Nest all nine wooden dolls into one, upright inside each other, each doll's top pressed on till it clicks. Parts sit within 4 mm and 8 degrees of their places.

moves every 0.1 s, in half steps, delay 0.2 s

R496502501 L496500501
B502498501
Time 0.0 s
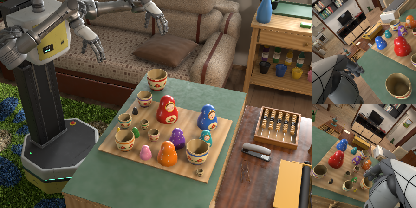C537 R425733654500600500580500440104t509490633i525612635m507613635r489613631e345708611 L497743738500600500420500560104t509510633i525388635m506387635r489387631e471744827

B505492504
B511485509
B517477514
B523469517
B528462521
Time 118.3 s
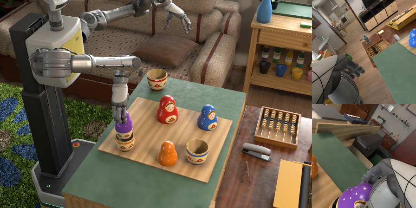C537 R464773586501600499488499401047t513518634i526580635m507583635r489574631e407689561 L527743738500600500404500529104t509510633i525388635m506387635r489387631e473744812

R496544499t506538489
R496532501t506538489
R496526501t506538489
R497524501
R498520499t503520497i498489498m500493499r500499500
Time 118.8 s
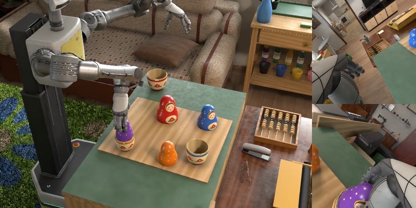C537 R464785586501600499488499401047t513518634i526580635m507583635r489574631e413694561 L528743738500600500404500529104t509510633i525388635m506387635r489387631e473744812

R498512499t500501500i500499500m500499500r500499500
R498506499t500499500i500501500m500501500r500501500
R497504501
Rt500501500i500501500m500501500r500502500
Rt500500499i500501500m500501500r500502500
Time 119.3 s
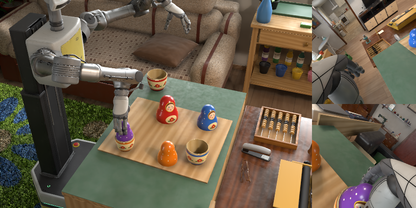C537 R464789586502600499488499401051t513515634i526582636m507584636r489574631e414696561 L528743738500600500404500529104t509510633i525388635m506387635r489387631e473744812

Rt499496500i500505500m500505500r500506500
Rt499493500i499509500m500509500r500512500
Rt499492500i499510499m500510499r500515500
Rt499496500i499506500m500505500r500512500
Rt500499500i500502500m499500500
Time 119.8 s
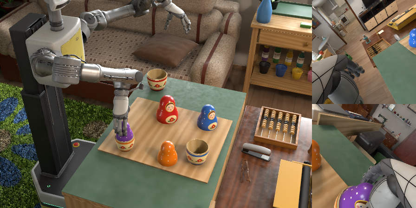C537 R464789586501600499488499401064t512511634i525590636m507592636r489584631e415696561 L528743738500600500404500529104t509510633i525388635m506387635r489387631e473744812

R498488499m500498500
R498466499
R496450499
R496444501
R506456496r500501500
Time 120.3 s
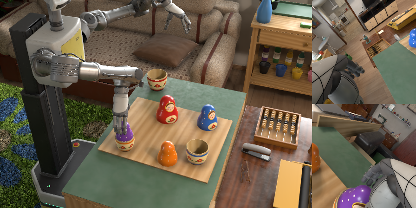C537 R464784586501600499488499401069t512508634i525593635m507594635r489593631e413695561 L528743738500600500404500529104t509510633i525388635m506387635r489387631e473744812

R522474491
R548494479t500499500i500501500m500501500r500502500e517496512
R572506471t500500501i499500500m499500500r500500501e533504516
R590514462500500500500t500497500i500503500m500503500r500502500e544514518
R598518459t500499500i500501500m500501500r501500500e552522521
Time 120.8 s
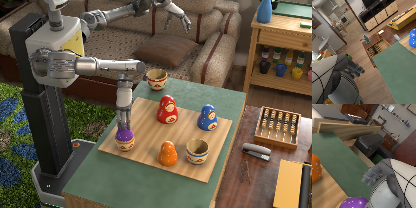C537 R471776583501600499488499401070t512508634i525594635m507594635r489595631e411691562 L527743738500600500404500529104t509510633i525388635m506387635r489387631e473744812

R600520457500500500500t500497500i500504500m500504500r500503500e557528525
R600520457r500503500e558532527
R600522457501500498500i500502500m500502500e559536530
R598524459
R583522464
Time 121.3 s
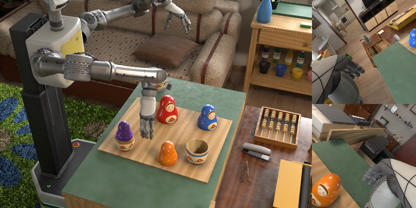C537 R497781573499600500488500401077t511505634i525598636m506598635r489598632e424697567 L528743738500600500404500529104t509510633i525388635m506387635r489387631e473744812

R561520473499500497500
R535514485
R513508494
hold
hold
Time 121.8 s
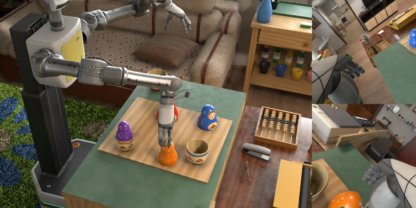C537 R513785566499600500488500401077t511504634i525598636m506598635r489598631e436706574 L528743738500600500404500529104t509510633i525388635m506387635r489387631e473744812

R498504499
R500518500
R500534500
R498550499
R498558499
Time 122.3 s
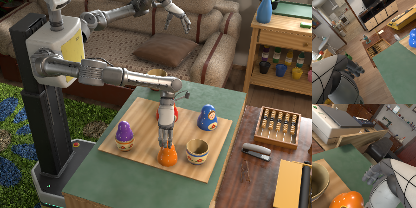C537 R514787566500600500488500401077t511504634i525598636m506598635r489598631e436707574 L528743738500600500404500529104t509510633i525388635m506387635r489387631e473744812

R496558499
R496548499i500499500m500498500r500498500
R496534501t501503500i500496500m500495500r500495500
R497520501i500495500m500495500
R498510499t501504500i500496500m500495500r500495500
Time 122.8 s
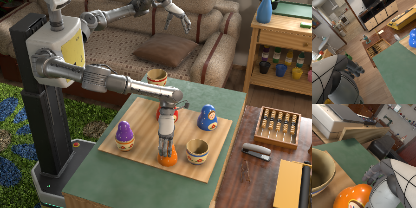C537 R514801566500600500488500401076t511504634i525597636m506597635r489597631e439714574 L528743738500600500404500529104t509510633i525388635m506387635r489387631e473744812

R498508499t501504500i500495500m500495500r500495500
Ri500495500m500495500r500495500
R496504499t501504500i500495500m500495500r500495500
R496502499t501504500i500495500m500495500r500495500
Rt500499500i500495500m501500500r500495500
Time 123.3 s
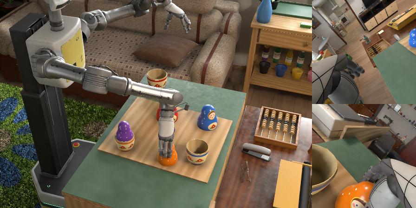C537 R514803566500600500488500401063t512510634i525589636m506589635r489589631e440716574 L528743738500600500404500529104t509510633i525388635m506387635r489387631e473744812

Rt500499500i500495500m500501500r500495500
Rt500506500i500497500m500498500r500496500
Rt502523498i499491499m500493499
Rt503536494i499484497m500489498
R498498499t503539491i499480495m500488497
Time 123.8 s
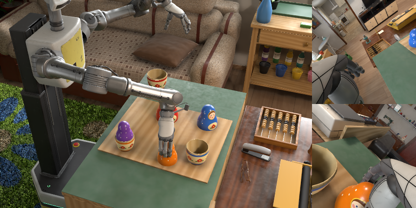C537 R514803566500600500488500401059t512510634i525584636m507587636r489582631e440716574 L528743738500600500404500529104t509510633i525388635m506387635r489387631e473744812

R498476499t503539491i498477495m499486497
R496448501t503538491m499485497r500497500
R490418503t503538491
R485398505t503538490r500494499
R473392510t503539490
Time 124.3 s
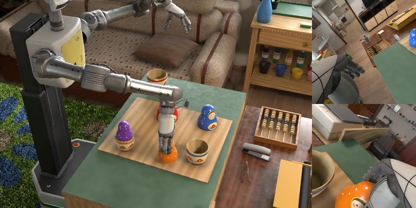C537 R513796566500600500488500401056t512513634i525584635m506587636r489581632e439713574 L528743738500600500404500529104t509510633i525388635m506387635r489387631e473744812

R461396514t503539490e463432497
R446406521t503539490
R431418526t503539490
R414438533t503539490
R404456538t503539490
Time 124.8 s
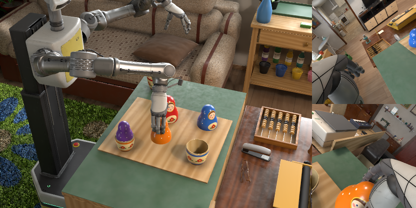C537 R504769570501600500488500401056t512513634i525584635m506587636r489580631e429697571 L528743738500600500404500529104t509510633i525388635m506387635r489387631e473744812

R397474539t503539490
R394486541501500503500t503539490
R394494541t503539490
R398496540t503539490e452480487
R418500532t502539490
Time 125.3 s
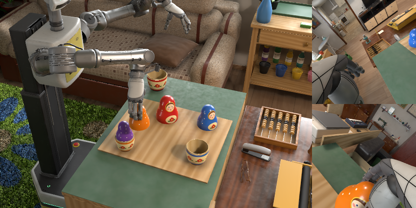C537 R480760580501600500488500401056t512513634i525584635m506587636r489580631e412687565 L527743738500600500404500529104t509510633i525388635m506387635r489387631e473744812

R441504523t502539490
R468506512t502539490
R488506504t502539490
Rt502539490
Rt502539490
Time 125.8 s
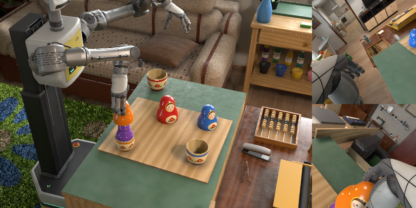C537 R464760586501600500488500401056t512513634i525584635m506587636r489580631e403684562 L527743738500600500404500529104t509510633i525388635m506387635r489387631e473744812

R496504501t502539490
R497518501499500502500t502539490
R499534502499500504500t502539490
R500552500t502539490
R500562500t502539490
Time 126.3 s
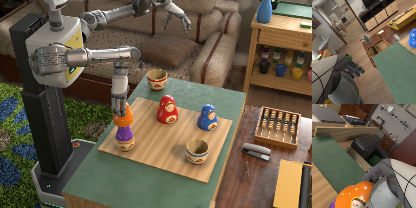C537 R464762586499600500488500401056t512513634i525584635m506587636r489580631e404685562 L527743738500600500404500529104t509510633i525388635m506387635r489387631e473744812

R498564499t502539490
R498560499t502539490e525518502
R496550501500500500500t502539490
R497538501t501539490
R498528499t501539490
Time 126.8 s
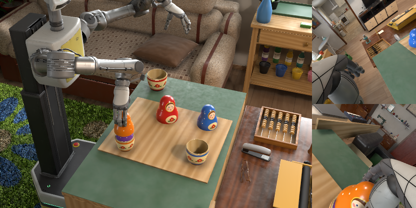C537 R465777586498600499488499401056t512513634i525584635m506587636r489580631e410690562 L528743738500600500404500529104t509510633i525388635m506387635r489387631e473744812

R498526499t501539490
R496526501t501539490
R496526501t501539490
R498520499t501539490
R498516499t501539490
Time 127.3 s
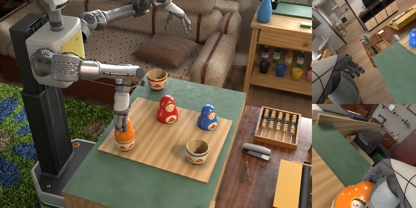C537 R464785586498600499488499401056t512513634i525584635m506587636r489580631e414694562 L528743738500600500404500529104t509510633i525388635m506387635r489387631e473744812

R498520499t501539490
R498522499t501538490
R498522499t503539491m500486497r500495499
R498520499t503539491
R496502499t503539491
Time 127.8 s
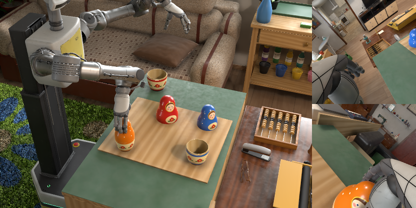C537 R465786586498600499488499401056t513513634i525585635m506587635r489579631e415695562 L527743738500600500404500529104t509510633i525388635m506387635r489387631e473744812

R496482499t503539491
R496464499t503539491
R496452501t503539491
R495466502t504539491
R496484501t504539491
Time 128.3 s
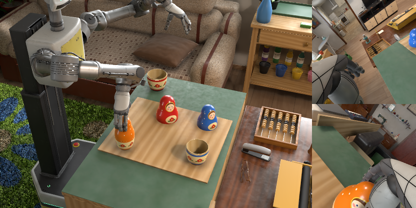C537 R465781586498600499488499401056t512513634i525584635m506587635r488579631e413694561 L528743737500600500404500529104t509510633i525388635m506387635r489387631e473744812

R500498500t504539491e502490507
Rt504539491
Rt504539491
Rt504539491
R498498499t504539491
